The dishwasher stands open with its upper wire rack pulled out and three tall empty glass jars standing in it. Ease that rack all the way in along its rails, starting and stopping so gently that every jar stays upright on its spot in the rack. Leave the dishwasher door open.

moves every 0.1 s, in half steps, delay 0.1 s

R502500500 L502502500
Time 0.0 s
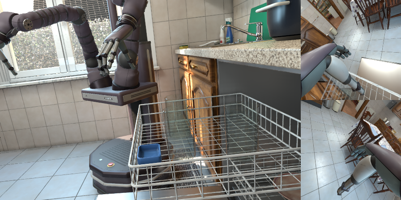C513 R337507474501600500430500429114t515476637i521609641m504609641r487610636l472611618e404441571 L472513439500600500570500571114t515524637i521391641m504391640r487390636l472389618e492426540

hold
Le506502497
hold
R504500502 Le518506498
hold
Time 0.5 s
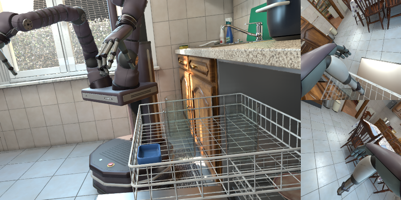C513 R336507474501600500430500429114t515476637i521609641m504609641r487610636l472611618e404441571 L471514439500600500570500572114t515524637i521391641m504391641r487390636l472389618e492426541

L504502500e522508500
Le522508498
hold
Le524508498
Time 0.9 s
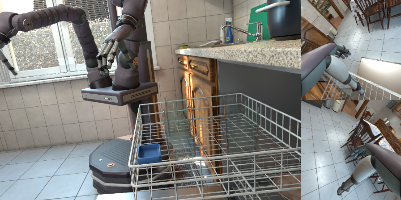C513 R337507474501600500430500429114t515476637i521609641m504609641r487610636l472611618e404441571 L471514439500600500570500572114t515524637i521391641m504391640r487390636l472389618e496427541

Le526508499
Le530512499
Le530512499
Le530514499
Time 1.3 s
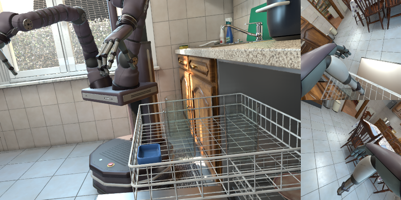C513 R337507474501600500430500429114t515476637i521609641m504609641r487610636l472611618e404441571 L471514439500600500570500571114t515524637i521391641m504391640r487390636l472389618e500428542

Le532514497
Le536518497
Le538520496
Le540522496
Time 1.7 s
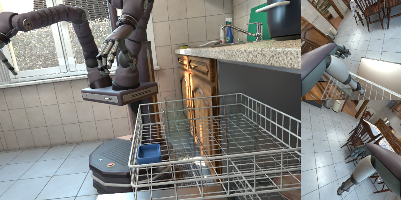C513 R337507474501600500430500429114t515476637i521609641m504609641r487610636l472611618e404441571 L472514439500600500570500572114t515524637i521391641m504391640r487390636l472389618e506431542

Le542524496
Le544526494
Le546530494
Le547534491
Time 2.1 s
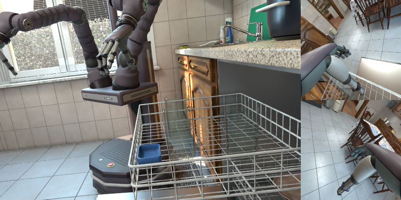C513 R337507474501600500430500429114t515476637i521609641m504609641r487610636l472611618e404441571 L472514439500600500570500572114t515524637i521391641m504391640r487390636l472389618e514435542

Le547538491
Le549540489
Le549544487
Le549548485
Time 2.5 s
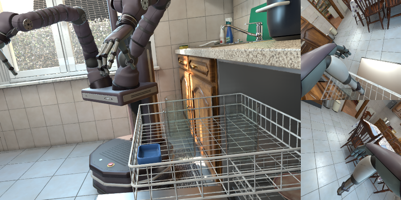C513 R337507474501600500430500429114t515476637i521609641m504609641r487610636l472611618e404441571 L472514439500600500570500572114t515524637i521391641m504391640r487390636l472389618e523441542

Le548552481
Le548556479
Le550562477
Le548566473
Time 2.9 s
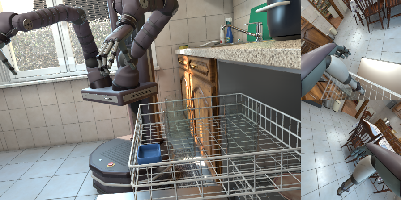C513 R337507474501600500430500429114t515476637i521609641m504609641r487610636l472611618e404441571 L472514439500600500570500572114t515524637i521391641m504391640r487390636l472389618e531450540

Le545572469
Lt500496502i500505500m500505500r500505500l500504502e541572468
L498508500498494500500t500489502i500512500m500512500r500512500l501510503e524546480
L494518499496484500500i500512500m500512500r500512500e503508494
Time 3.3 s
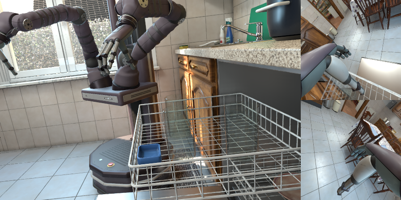C513 R337507474501600500430500429114t515476637i521609641m504609641r487610636l472611618e404441571 L472514439500600500570500572114t515522638i521394641m504393640r488393636l472391619e539461537

L490528497494472499500t500486501i500512500m500512500r500512500l500513500e479462512
L488534497492460497500t500487500i500512500m500512500r500512500l500510499e456428522
L488540497489454495500t500488500i500512500m500512500r500512500l500510499e438408526
L486542497487452495500t500490500i500512500m500512500r500512500l500511500e422400522
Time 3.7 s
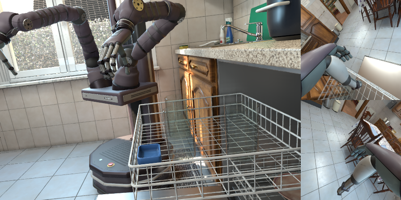C513 R337507474501600500430500429114t515476637i521609641m504609641r487610636l472611618e404441571 L470517438502600497558502582079t515505640i521410641m504410641r488410636l473407621e539460538

L486544497487450495500t500497500i500502500m500501500r500506500l500507500e413402513
L484544498488450497500t500486500i500507499m500504499r500505500l500506500
L484544498488450497500t500498500i500503500m500503500l500502500
L486544497488450497500t500499500
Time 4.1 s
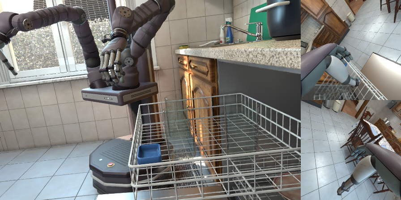C513 R337507474501600500430500429114t515476637i521609641m504609641r487610636l472611618e404441571 L468524437507599491534506594060t515493640i521419640m504417640r488419636l473417620e528446541

L485544495488450497500t500493500i500506500m500503500
L485542495488450497500t500501500i500499500m500501500
L485542495488450497500i500499500
L487542495488448497500
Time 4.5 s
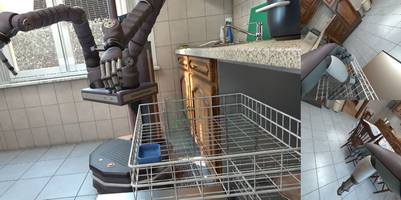C513 R337507474501600500430500429114t515476637i521609641m504609641r487610636l472611618e404441571 L465531437512599488508511599054t515491640i521423640m504421640r488420636l473417621e517438537

L489540495488450497500
L489538495486450497500
L491536495485452495500
L491536495487452495500e253462484
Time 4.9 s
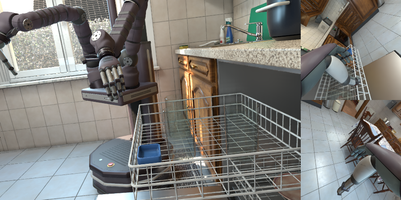C513 R337507474501600500430500429114t515476637i521609641m504609641r487610636l472611618e404441571 L463537436517597485481518597059t515495640i521421641m504421640r488420636l473417621e498431531

L491538495487452495500e257486483
L493542493488450497500
L493544495487450495500
L493546495487448495500
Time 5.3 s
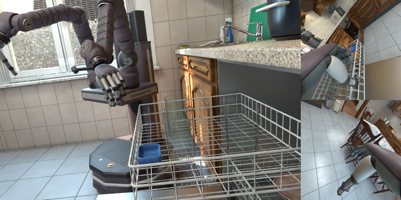C513 R337507474501600499430500429114t515476637i521609641m504609641r487610636l472611618e404441571 L462543435524596484457525587059t515495640i521421641m504421640r488420636l473417621e464426528

L493546495487450495500
L495546494489450495500
L495546494489450495500
L495546494489448495500
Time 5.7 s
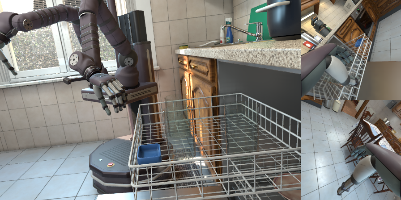C513 R337507474501600499430500429114t515476637i521609641m504609641r487610636l472611618e405441571 L461549433530594485436531570059t515495640i521421641m504421640r488420636l473417621e440433524

L497548494487448495500
L500548496488448497500
L502548496488450497500
L502546496490450497500
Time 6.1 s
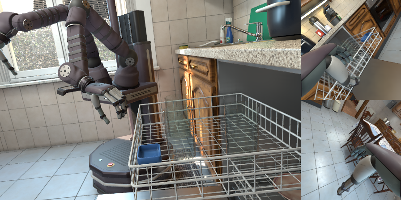C513 R337507474501600500430500429114t515476637i521609641m504609641r487610636l472611618e405441571 L461556432536593488420537548059t515495640i521421641m504421640r488420636l473417621e426444517

L504546496489450495500
L508546495489450495500
L512546495490454497500
L516544496492462497500
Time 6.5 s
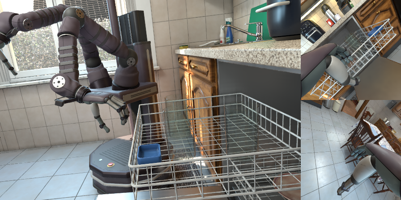C513 R337507474501600500430500429114t515476637i521609641m504609641r487610636l472611618e405441571 L461563432541591493412541522059t515495640i521421641m504421640r488420636l473417621e420455509

L518538498496474498500
L518532498498484498500
L516522498
L510514499
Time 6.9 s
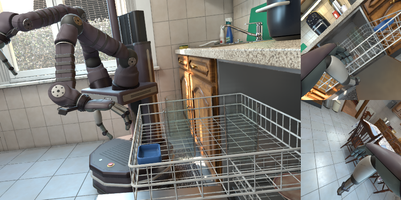C513 R337507474501600500430500429114t515476637i521609641m504609641r487610636l472611618e405441571 L464569432543590497410543508059t515495640i521421641m504421640r488420636l473417621e418463503

hold
hold
hold
hold
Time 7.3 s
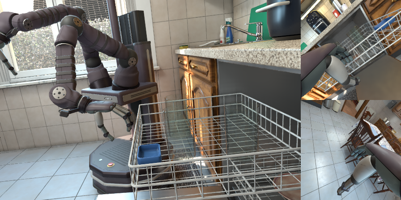C513 R337507474501600500430500429114t515476637i521609641m504609641r487610636l472611618e405441571 L464570432543590497410543507059t515495640i521421641m504421640r488420636l473417621e418464502

hold
L504502500
hold
hold
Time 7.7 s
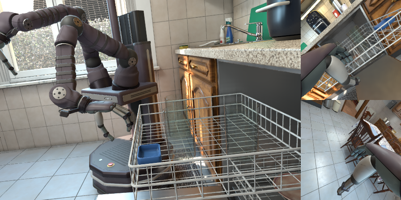C513 R337507474501600500430500429114t515476637i521609641m504609641r487610636l472611618e405441571 L464570432543590497410543507059t515495640i521421641m504421640r488420636l473417621e418464502

hold
L504502502
L510502501
L516502500
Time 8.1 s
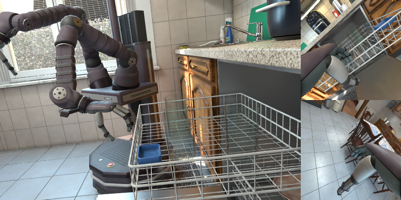C513 R337507474501600500430500429114t515476637i521609641m504609641r487610636l472611618e405441571 L465570432543590497410543507059t515495640i521421641m504421640r488420636l473417621e418464502

L524500500
L528500501
L532500501
L534502501
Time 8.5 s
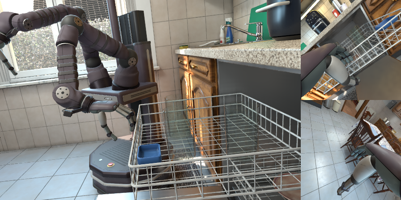C513 R337507474501600500430500429114t515476637i521609641m504609641r487610636l472611618e405441571 L468570432543590497410543507058t515495640i521421641m504423640r488420636l473417621e418464502

L542502502m500496501
R504500500 L552504501500500502500m500492502
L564504502m500489502
L572504501m500488503
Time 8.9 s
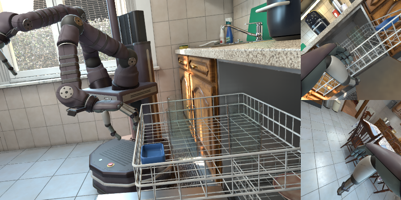C513 R336507474501600500430500429114t515476637i521609641m504609641r487610636l472611618e405441571 L472569432544590497410544507055t515495640i521421641m504428639r488420636l473417621e419464502

L585504502m500486503e525496484
L595504503m500485503e528498481
L605504502m500485502e530498479
L613502503m500485501
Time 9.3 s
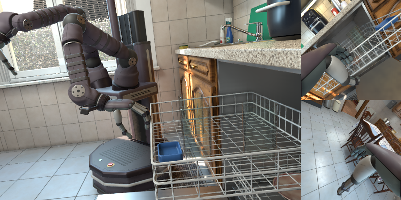C513 R337507474501600500430500428114t515476637i521609641m504609641r487610636l472611618e405441571 L483570432543590497410543507057t515495640i521421641m504425640r488420636l473417621e422463500

L615502503m500485501
L617500503m500485501
L617500503m500485501
L617500503m500485501
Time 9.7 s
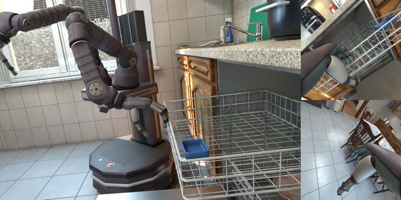C513 R336507474501600500430500429114t515476637i521609641m504609641r487610636l472611618e405441571 L499570432543590497410543507058t515495640i521421641m504423640r488420636l473417621e426463496

L617500501m500485501
R504500500 L617500503e533516471
L615500503m501485501e533518471
L615498503e535518470
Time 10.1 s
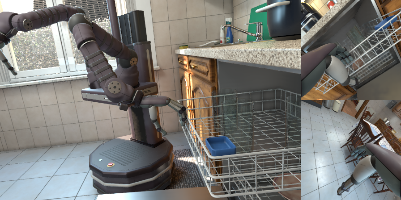C513 R336507474501600500430500429114t515476637i521609641m504609641r487610636l472611618e405441571 L515570432543590497410543507059t515495640i521421641m503421640r488420636l473417621e431466492

L615498503e533522471
L615498501e535524470
L617498501e537528468
L617498501e539532468
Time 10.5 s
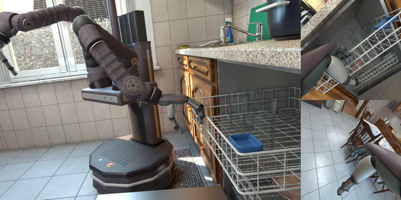C513 R337507474501600500430500429114t515476637i521609641m504609641r487610636l472611618e405441571 L531570432543590497410543507059t515495640i521421641m504421641r488420636l473417621e436469488

L617500503e539534468
L615498501e541536470
L615498501m501486501e543536470
L615498501e545538471
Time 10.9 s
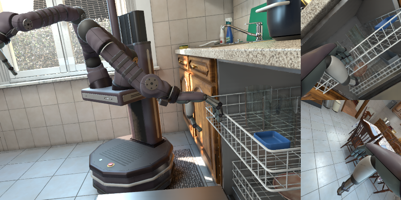C513 R337507474501600500430500429114t515476637i521609641m504609641r487610636l472611618e405441571 L547570432543590497410543507060t515495640i521421641m504420641r488420636l473417621e442474483

L611498501e545540471
L605500502e546536475
L595500503m501487501
L585498502
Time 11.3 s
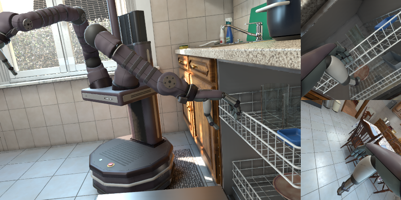C513 R337507474501600500430500429114t515476637i521609641m504609641r487610636l472611618e404441571 L563570432543590497410543507060t515495640i521421641m504420641r488420636l473417621e449480478

L572498501m501488501
L562498500e519530488
L550498501m501489501e511532489
L540500500e505530491
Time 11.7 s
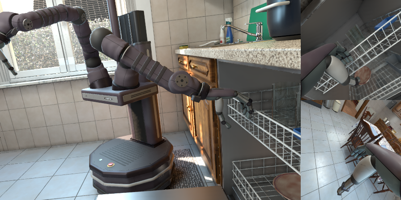C513 R337507474501600500430500429114t515476637i521609641m504609641r487610636l472611618e404441571 L573570432542590497410543507060t515495640i521421641m504419641r488420636l473417621e455484476

L534500501e503524494
L530500501m501490501e503524494
L530500501
L530502501
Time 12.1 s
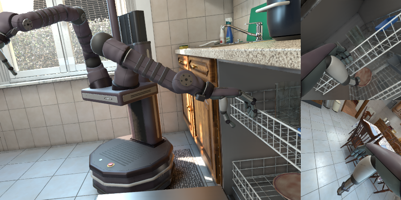C513 R336507474501600500430500429114t515476637i521609641m504609641r487610636l472611618e404441571 L576570432543590497410543507057t515495640i521421641m504425640r488420636l473417621e455489474

Lm500482502
Lm500479503
R504500502 Lm501476503
Lm501475503
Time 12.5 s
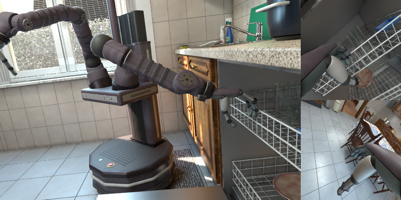C513 R336507474501600500430500429114t515476637i521609641m504609641r487610636l472611618e405441571 L577569432544590497411545507055t515495640i521421641m504429639r487421636l473417621e455491474

Lm501473503r500498500
Lm501471503
L518506502t500504500i500496500m501466502r500494500l500496500
R504500500 L508506503t500516500i500484500m502451498r500487501l500484500e498500500
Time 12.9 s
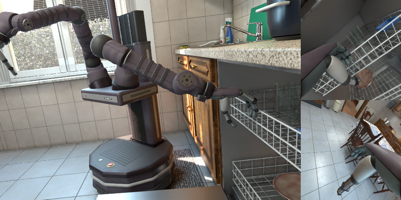C513 R336507474501600500430500429114t515476637i521609641m504609641r487610636l472611618e405441571 L577569432545589497411545507055t515495640i521421641m504429640r488421636l473417621e455491474

L492504503t500524499i500474500m502439492r501475500l500478500e480498504
L462500504t500524497i500477500m503439491r501465498l500480498e461482512
R504500500 L434488502i500484499m503445490r501469496e448458521
L406480505m503456489r500476495l500497499e439432532
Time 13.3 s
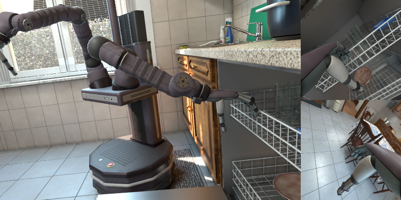C513 R337507474501600500430500429114t515476637i521609641m504609641r487610636l472611618e405441571 L571570432544590497411544507112t515521638i521395641m505393639r488392636l472393620e451492474

L384482503m501472493r499494498e432418543
L365482499m499504502r499508502l500499500e435410551
L359478498i500500501m497525509r499513503l500498499e439408556
R500500502 L371476498m497527508l500497499
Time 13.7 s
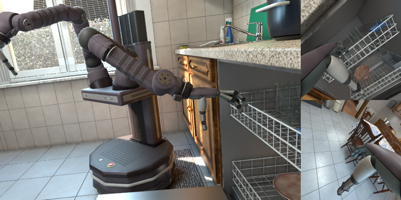C513 R337507474501600500430500428114t515476637i521609641m504609641r487610636l472611618e405441571 L554567432543590496410543507114t515525637i521390640m506366634r488383634l472391619e442482480

L390476501i500501500m498518504r500504501
L420482502
R508500499 L448488501
L474494503
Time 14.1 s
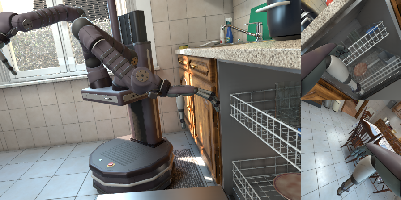C513 R336507474501600500430500429114t515476637i521609641m504609641r487610636l472611618e404441571 L537563432543590496410543507114t515524637i521391640m504390640r487389636l472389618e434471487

R506500499 L490498501
hold
R502500500
L502502500
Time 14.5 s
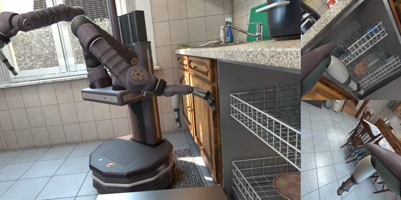C513 R337507474501600500430500429114t515476637i521609641m504609641r487610636l472611618e405441571 L534562432543590497410543507114t515524637i521391640m504390640r487390636l472389618e433468489

hold
hold
hold
hold
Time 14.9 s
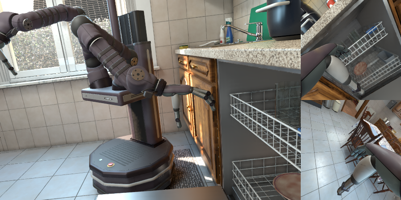C513 R337507474501600500430500429114t515476637i521609641m504609641r487610636l472611618e404441571 L534562432543590497410543507114t515524637i521391640m504390640r487390636l472389618e433468489

hold
hold
hold
hold
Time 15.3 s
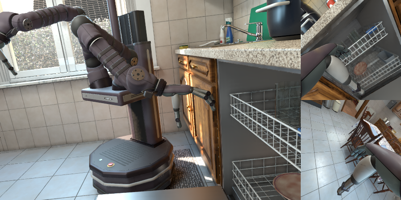C513 R337507474501600500430500429114t515476637i521609641m504609641r487610636l472611618e404441571 L534562432543590497410543507114t515524637i521391640m504390640r487390636l472389618e433468489

hold
hold
hold
hold
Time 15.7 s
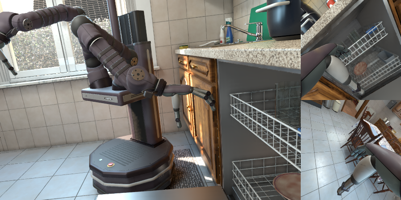C513 R337507474501600500430500429114t515476637i521609641m504609641r487610636l472611618e404441571 L534562432543590497410543507114t515524637i521391640m504390640r487390636l472389618e433468489

hold
hold
hold
hold
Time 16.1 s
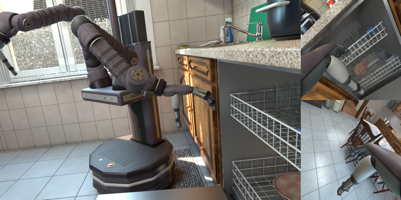C513 R337507474501600500430500429114t515476637i521609641m504609641r487610636l472611618e404441571 L534562432543590497410543507114t515524637i521391640m504390640r487390636l472389618e433468489

hold
hold
hold
hold
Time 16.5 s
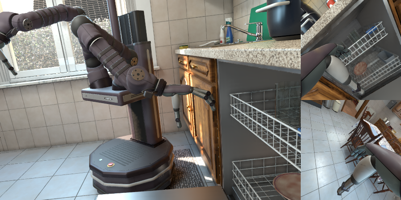C513 R337507474501600500430500429114t515476637i521609641m504609641r487610636l472611618e404441571 L534562432543590497410543507114t515524637i521391640m504390640r487390636l472389618e433468489

hold
hold
hold
hold
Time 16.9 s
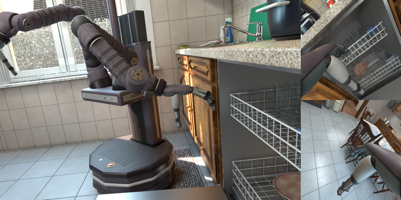C513 R337507474501600500430500429114t515476637i521609641m504609641r487610636l472611618e404441571 L534562432543590497410543507114t515524637i521391640m504390640r487390636l472389618e433468489

hold
hold
hold
hold
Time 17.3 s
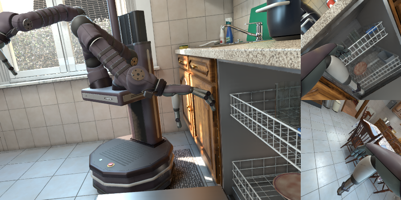C513 R337507474501600500430500429114t515476637i521609641m504609641r487610636l472611618e404441571 L534562432543590497410543507114t515524637i521391640m504390640r487390636l472389618e433468489

done
